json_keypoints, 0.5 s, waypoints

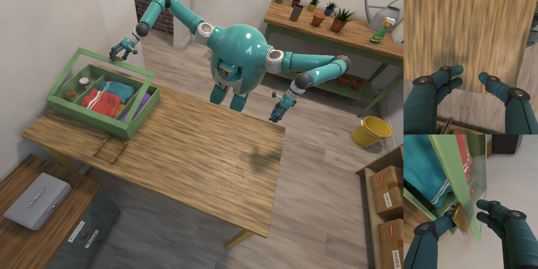R 511 -588 237, 76 -34 -55, 57 -4 82, 18, tips 0 -18 145, 12 17 147, -12 17 147. L 392 363 223, 21 -17 -96, -96 -22 -17, 25, tips 0 22 146, 12 -20 147, -12 -21 146. Base. Camera 1226 311 1021, -54 -21 -81, -48 87 9
{"right": {"points": [419.4, -547.2, 302.4, 500.3, -587.3, 221.0, 522.0, -589.0, 252.5], "thumb": [0.0, -18.2, 145.3], "index": [11.5, 17.5, 146.7], "middle": [-11.5, 16.9, 146.7]}, "left": {"points": [366.3, 383.0, 338.8, 370.1, 357.9, 219.3, 413.4, 367.6, 227.1], "thumb": [0.0, 21.8, 145.6], "index": [11.5, -20.0, 146.6], "middle": [-11.5, -20.8, 146.4]}, "base": [0.0, 0.0, 0.000]}

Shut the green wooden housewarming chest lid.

{"right": {"points": [393.5, -552.0, 256.0, 480.8, -590.5, 181.1, 498.8, -593.2, 212.1], "thumb": [0.0, -16.5, 144.5], "index": [11.5, 17.1, 146.9], "middle": [-11.5, 16.6, 146.6]}, "left": {"points": [366.1, 383.0, 338.7, 369.6, 357.9, 219.2, 413.5, 367.8, 227.1], "thumb": [0.0, 21.7, 145.9], "index": [11.5, -20.5, 146.4], "middle": [-11.5, -21.2, 147.2]}, "base": [0.0, 0.1, 0.000]}
